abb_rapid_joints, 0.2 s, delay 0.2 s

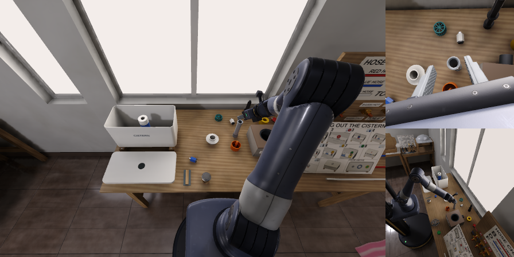R joints 24 40 90 48 33 98, 591 -134 209, 53 20 -82, 36 -93 0, 55. Torso joints 532. Base. Camera 17 153 802, 63 0 -77, 0 -100 0
MoveAbsJ [23.5,40.4,90.1,48.1,32.6,98.0], vmax, fine, tool0;
g_MoveTo 55.4;
Set_torso [532.0];
Set_base [0.0,0.0,0.0];

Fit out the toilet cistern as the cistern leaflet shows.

MoveAbsJ [22.6,47.0,88.4,54.4,29.0,91.5], vmax, fine, tool0;
